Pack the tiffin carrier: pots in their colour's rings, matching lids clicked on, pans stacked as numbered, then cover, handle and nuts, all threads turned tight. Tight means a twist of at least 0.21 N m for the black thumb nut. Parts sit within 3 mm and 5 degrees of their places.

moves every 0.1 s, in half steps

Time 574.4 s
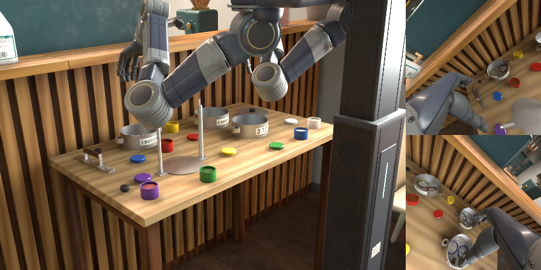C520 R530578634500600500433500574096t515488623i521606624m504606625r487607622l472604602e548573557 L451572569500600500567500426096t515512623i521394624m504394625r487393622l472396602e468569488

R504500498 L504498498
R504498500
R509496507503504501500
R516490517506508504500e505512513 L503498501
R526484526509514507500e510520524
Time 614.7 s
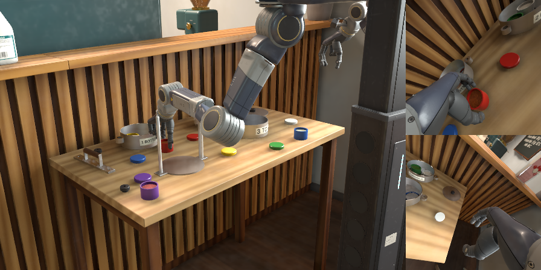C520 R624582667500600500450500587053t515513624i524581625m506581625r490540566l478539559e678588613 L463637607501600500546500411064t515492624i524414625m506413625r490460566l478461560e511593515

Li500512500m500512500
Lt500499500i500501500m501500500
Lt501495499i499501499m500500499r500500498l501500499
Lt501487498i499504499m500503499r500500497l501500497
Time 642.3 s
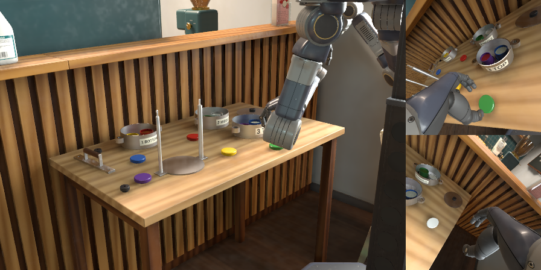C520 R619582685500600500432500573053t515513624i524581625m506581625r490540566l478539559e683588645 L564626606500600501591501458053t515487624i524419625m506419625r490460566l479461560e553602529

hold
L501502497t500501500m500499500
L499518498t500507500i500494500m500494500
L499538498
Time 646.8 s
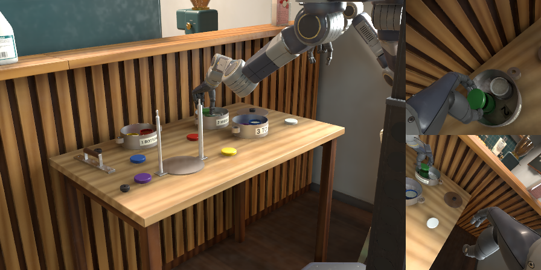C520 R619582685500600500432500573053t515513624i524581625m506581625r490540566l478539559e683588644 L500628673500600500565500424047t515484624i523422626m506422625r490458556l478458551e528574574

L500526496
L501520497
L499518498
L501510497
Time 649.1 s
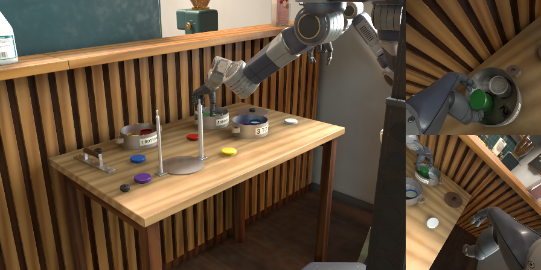C520 R619582685500600500432500573053t515513624i524581625m506581625r490540566l478539559e683588644 L500630673499600500565500424053t514488624i524419626m506419625r490459561l478460556e529574574

Lr500500502l500500502
Lr500500502
L501498497r500500502
Lt501496500i500504500m500504500r500500503l501501502
Lt501488500i500512500m500512500
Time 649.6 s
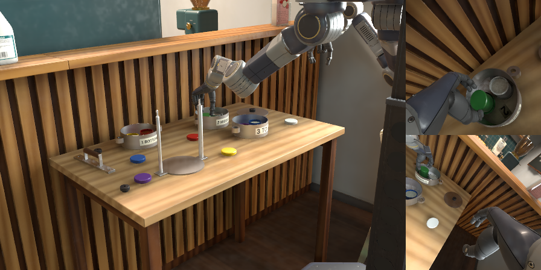C520 R619582685500600500432500573053t515513624i524581625m506581625r490540566l478539559e683588644 L500629673500600500565500424053t514487624i524419626m506419625r490459564l478460558e529574574

Lt500488500i500512500m500512500
Lt500490500i500506500m500507500
Lt500497500i500505500m500505500
Lt500497500i500503500
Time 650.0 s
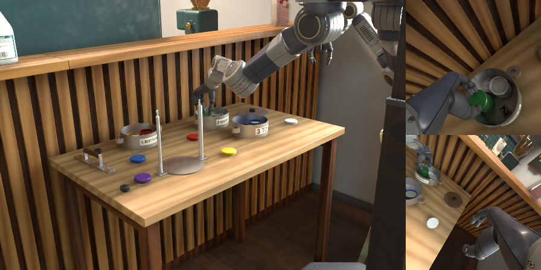C520 R619582685500600500432500573053t515513624i524581625m506581625r490540566l478539559e683588644 L500629673500600500565500424029t515475625i524431626m506431625r490459566l479461560e529574574

Lt500497499i500504499m500503499r500500499l500500499
Lt500498500i500501500m500501500r500501500l500500499
Ll501500500
L501504497l500500501
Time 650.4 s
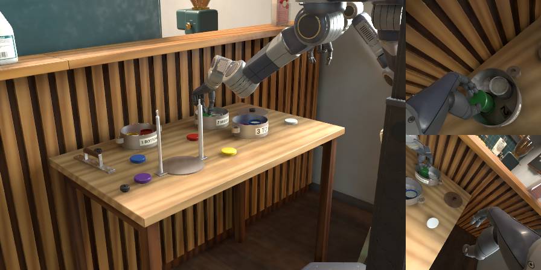C520 R619582685500600500432500573053t515513624i524581625m506581625r490540566l478539559e683588644 L500629673500600500565500424023t515472624i524434626m506434625r490460566l479461559e529574574

L501512497
L501518497
L500526496i500499500
L500532496m500499500r500499500
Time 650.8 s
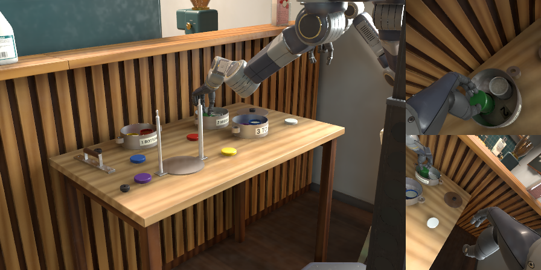C520 R619582684500600500432500573053t515513624i524581625m506581625r490540566l478539559e683588644 L500630673499600501565501424023t514474624i524435625m506435625r490460566l479461560e529574574

L500536494
L500538494
L499534492
L499522492t503498500i500498500
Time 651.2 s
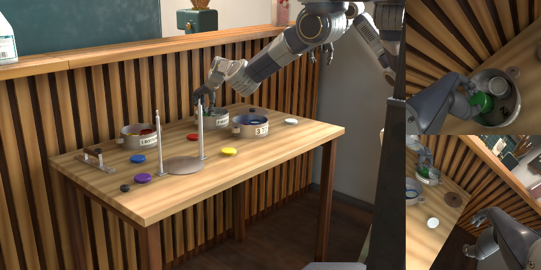C520 R619582684500600500432500573053t515513624i524581625m506581625r490540566l478539559e683588644 L501630673500600501564501424024t513474624i524434625m506434625r490460566l479461560e530574575

L499508492
L498492494
L500478496
L502478495
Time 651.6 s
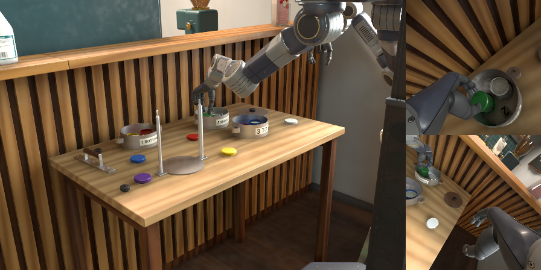C520 R618582685500600500432500573053t515513624i524581625m506581625r490540566l478539559e683588645 L500627673500600500565500424024t516472624i524433625m506433625r490459566l479461560e529574574

L502488495t499501500i500501500
hold
hold
L497488493t500505500i500496500m500495500
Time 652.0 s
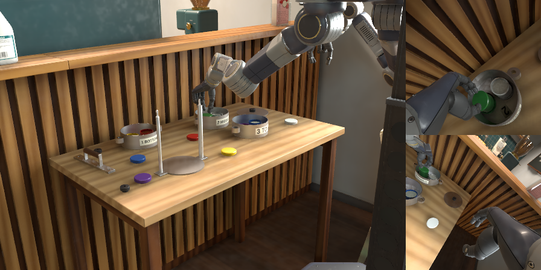C520 R619582685500600500432500573053t515513624i524581625m506581625r490540566l478539559e683588644 L500627673500600500565500424024t515473624i524433625m506433625r490459566l479461560e529574574

L494476481t500513500i500487500m500487500
L483478448500496500500t500520500i500480500m500480500
L473488418500490500500e481526432
L466500400500486500500e486534417
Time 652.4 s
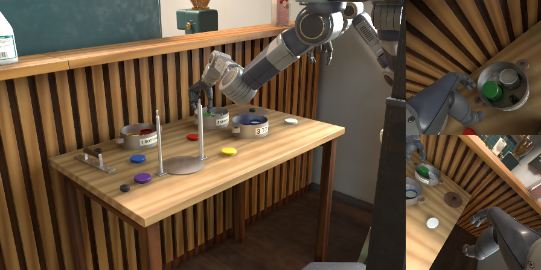C520 R619582685500600500432500573053t515513624i524581625m506581625r490540566l478539559e683588644 L496623660499600500569501427063t515492624i524414625m506414625r490459566l479461560e525578564

L464508391500486500500e499540414
L465512393499486498500e510538418
L467512403499488498500e516532429
L477510427500490500500e514524449
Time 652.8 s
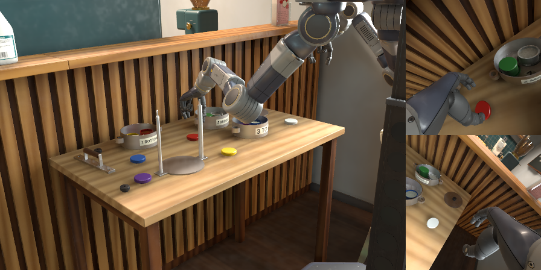C520 R619582684500600500432500573053t515513624i524581625m506581625r490540566l478539559e683588644 L489626638500600501575501434066t515494624i524413625m506413625r490459566l479461560e527586546

L486506454
L493502477498498501500
hold
hold
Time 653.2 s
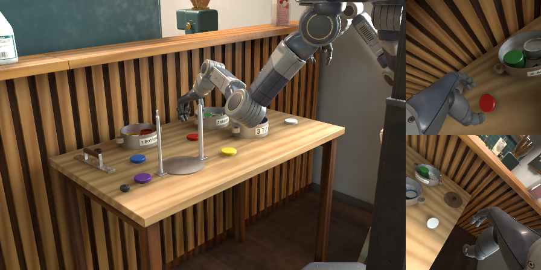C520 R619582685500600500432500573053t515513624i524581625m506581625r490540566l478539559e683588645 L487626634499600500577501436066t515494624i524413625m506413625r490459566l479461560e529588541

L502518499
L502540499
L503556501
L503562501
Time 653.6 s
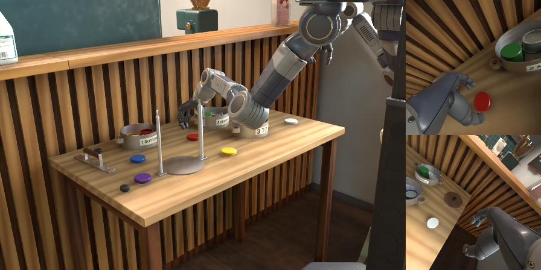C520 R619582685500600500432500573053t515513624i524581625m506581625r490540566l478539559e683588645 L488636634500600500577500436066t515494624i524413625m506412625r490459566l479461560e531590542

L504552498
L501532497
L501514497
hold
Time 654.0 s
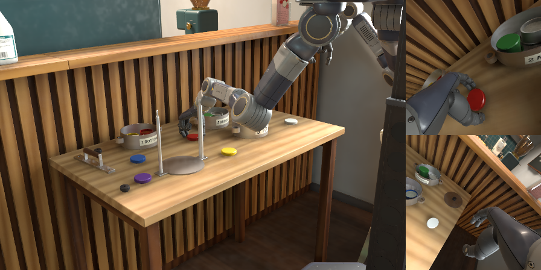C520 R619582685500600500432500573053t515513624i524581625m506581625r490540566l478539559e683588645 L488642634500600500577500436066t515494624i524413625m506412625r490459566l479461560e533592542

L502498499499500498500
hold
L499498498
Lt500494500i500505500m500504500
